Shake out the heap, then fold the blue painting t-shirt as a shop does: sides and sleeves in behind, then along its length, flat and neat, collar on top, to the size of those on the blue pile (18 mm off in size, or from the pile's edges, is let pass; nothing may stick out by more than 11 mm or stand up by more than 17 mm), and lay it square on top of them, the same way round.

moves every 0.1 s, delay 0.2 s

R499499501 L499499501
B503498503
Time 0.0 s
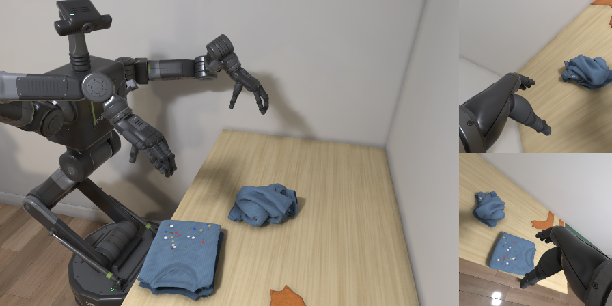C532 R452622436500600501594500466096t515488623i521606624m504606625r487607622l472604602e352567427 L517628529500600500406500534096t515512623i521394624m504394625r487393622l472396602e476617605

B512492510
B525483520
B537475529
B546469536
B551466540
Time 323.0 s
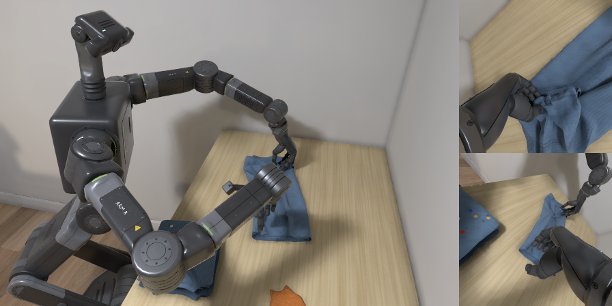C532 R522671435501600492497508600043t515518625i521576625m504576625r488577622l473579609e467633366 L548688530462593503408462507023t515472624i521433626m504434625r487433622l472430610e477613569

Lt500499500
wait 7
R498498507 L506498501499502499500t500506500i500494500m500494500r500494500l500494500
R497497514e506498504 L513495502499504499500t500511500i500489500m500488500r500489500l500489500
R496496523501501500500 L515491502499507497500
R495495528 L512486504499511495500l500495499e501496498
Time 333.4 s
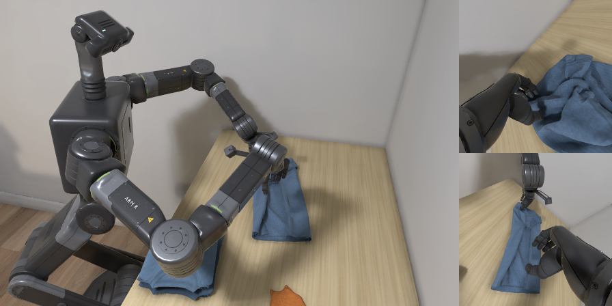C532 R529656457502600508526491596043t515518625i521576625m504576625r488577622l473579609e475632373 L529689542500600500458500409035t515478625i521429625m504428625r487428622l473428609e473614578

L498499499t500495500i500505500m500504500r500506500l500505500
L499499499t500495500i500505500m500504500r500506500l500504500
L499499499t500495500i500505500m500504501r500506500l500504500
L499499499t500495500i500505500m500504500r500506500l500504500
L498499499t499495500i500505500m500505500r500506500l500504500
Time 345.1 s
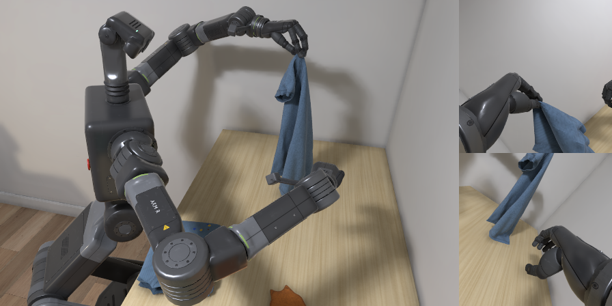C532 R560643434517591539535457584043t515518625i521576625m504576625r488577622l473579609e482620352 L553573504557571459442571541000t512458625i522450626m507447627r487453621l472452609e458583586

hold
hold
hold
hold
hold
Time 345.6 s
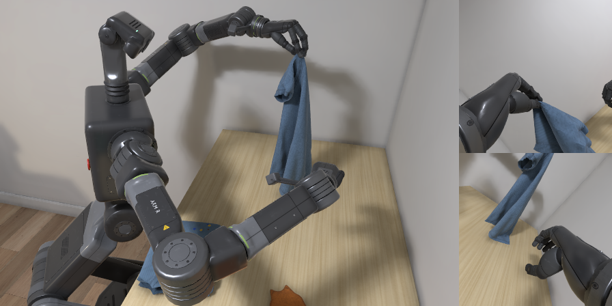C532 R560643434517591539535457584043t515518625i521576625m504576625r488577622l473579609e482620352 L553573504557571459442571541000t512458625i522450626m507447627r487453621l472452609e458583586

hold
hold
hold
hold
hold
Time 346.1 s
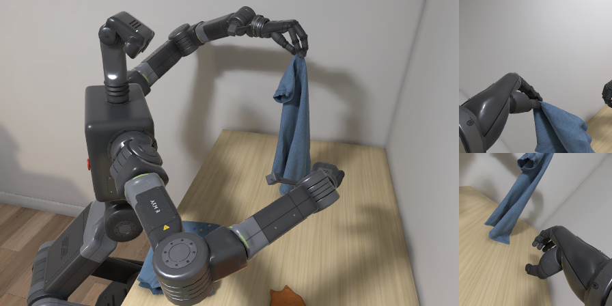C532 R560643434517591539535457584043t515518625i521576625m504576625r488577622l473579609e482620352 L553573504557571459442571541000t512458625i522450626m507447627r487453621l472452609e458583586

hold
hold
hold
hold
hold
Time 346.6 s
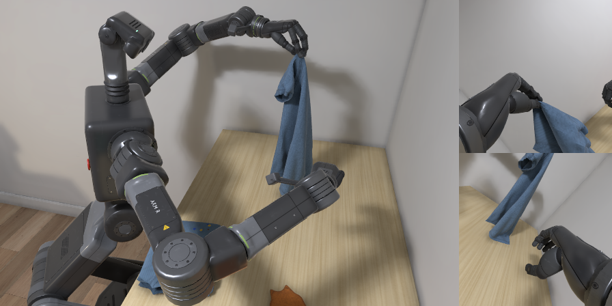C532 R560643434517591539535457584043t515518625i521576625m504576625r488577622l473579609e482620352 L553573504557571459442571541000t512458625i522450626m507447627r487453621l472452609e458583586

hold
hold
hold
hold
hold
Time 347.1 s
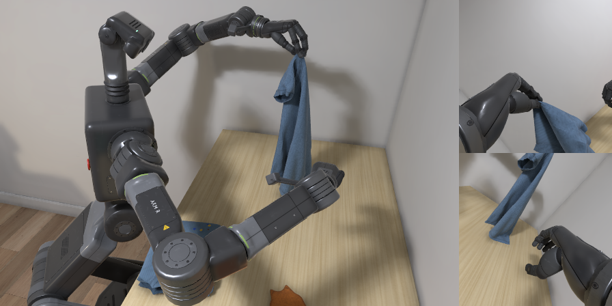C532 R560643434517591539535457584043t515518625i521576625m504576625r488577622l473579609e482620352 L553573504557571459442571541000t512458625i522450626m507447627r487453621l472452609e458583586

hold
hold
hold
hold
hold
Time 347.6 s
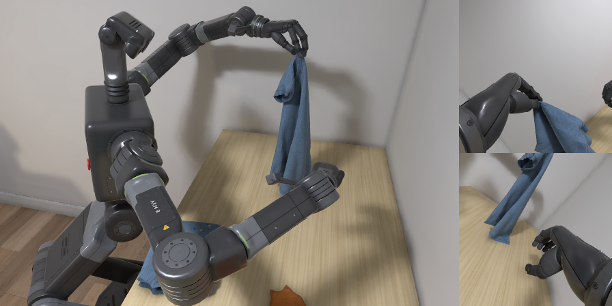C532 R560643434517591539535457584043t515518625i521576625m504576625r488577622l473579609e482620352 L553573504557571459442571541000t512458625i522450626m507447627r487453621l472452609e458583586

hold
hold
hold
hold
hold
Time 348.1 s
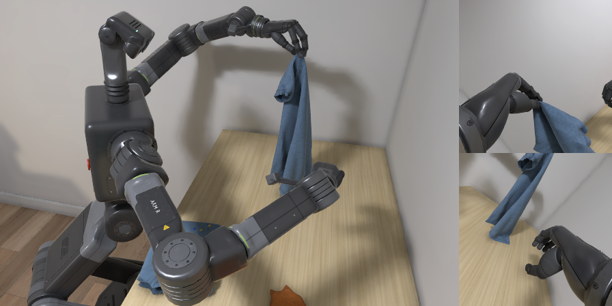C532 R560643434517591539535457584043t515518625i521576625m504576625r488577622l473579609e482620352 L553573504557571459442571541000t512458625i522450626m507447627r487453621l472452609e458583586

hold
R501498502500499500500 L499498500501501499500
R503498503501498500500 L499497500503503498500
R507497504501497499500 L501496499506504496500
R509497505502497499500 L502495498507505495500
R511497506502496500500 L501494497508507494500
